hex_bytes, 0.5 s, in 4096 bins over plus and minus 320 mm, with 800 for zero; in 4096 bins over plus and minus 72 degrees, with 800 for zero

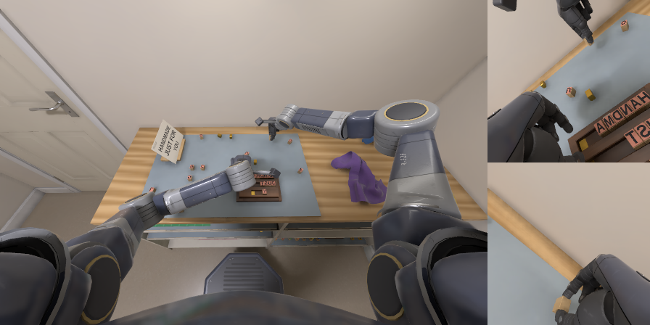R 135 580 572, 0 100 0, -9 0 100, 6, tips 15 31 124, 16 61 125, 6 44 71, -10 40 63, -21 39 57. L 6 576 351, -1 100 7, 0 7 -100, 16, tips 16 -25 124, 15 -69 125, 7 -43 71, -10 -41 61, -21 -39 57. Base. Head 0 54. Camera 663, 0 82 58, 100 0 0

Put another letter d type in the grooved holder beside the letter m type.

9514F77C0800800846FFF8008078038017F77FD8018027E48018007E37FD8057ED4A39007EB7DC80B7C0D5E8008008008008008008007F98148017F6816801801807800800800800800
